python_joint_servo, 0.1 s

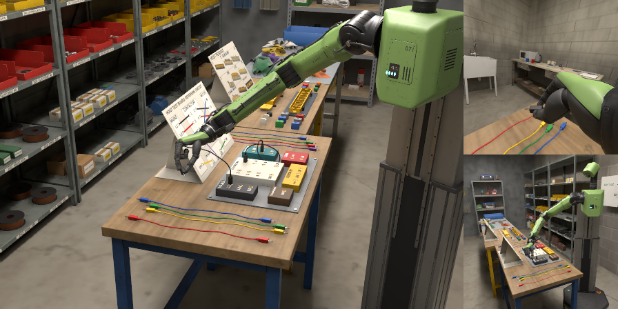R joints -22 58 71 15 91, 441 -539 954, 55 29 -79, 80 -47 38, 2, tips 17 35 124, 16 59 125, 7 45 63, -10 43 56. Torso joints 851. Base. Camera 1396 707 1676, -63 -67 -40, -73 68 1
arm.servo_j([-0.379, 1.011, 1.244, 0.266, 1.587])
arm.gripper.move(0.002)
arm.move_thumb(0.017, 0.035, 0.124)
arm.move_index(0.016, 0.059, 0.125)
arm.move_middle(0.007, 0.045, 0.063)
arm.move_ring(-0.010, 0.043, 0.056)
torso.move(0.851)
base.move(0.000, 0.000, 0.000)

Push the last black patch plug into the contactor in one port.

arm.servo_j([-0.418, 1.059, 1.260, 0.328, 1.530])
arm.gripper.move(0.000)
arm.move_thumb(0.017, 0.045, 0.121)
arm.move_index(0.017, 0.049, 0.122)
arm.move_middle(0.007, 0.044, 0.063)
